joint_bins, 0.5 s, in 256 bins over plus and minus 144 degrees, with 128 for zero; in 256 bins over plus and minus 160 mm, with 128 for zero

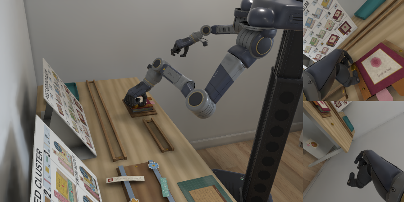R joints 105 75 -101 110 81 -33 -36, 436 -396 141, 33 -17 -93, 83 53 20, 20, tips 16 23 106, 17 72 107, 6 44 74, -10 40 66, -21 39 59. L joints 32 43 -76 87 7 -85 72, 550 147 34, 0 -2 -100, -89 -45 0, 15, tips 18 -26 107, 17 -68 108, 6 -44 74, -10 -40 64, -21 -39 59. Torso joints 591. Base. Camera 235 1258 639, 19 -88 -44, -97 -23 4

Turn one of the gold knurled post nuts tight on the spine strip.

128 128 128 128 128 128 128 51 128 128 128 128 128 128 128 128 128 128 128 128 128 128 128 107 134 144 107 129 106 164 23 128 122 129 129 131 128 128 128 128 128 128 129 128 128 128 128 128 128 128
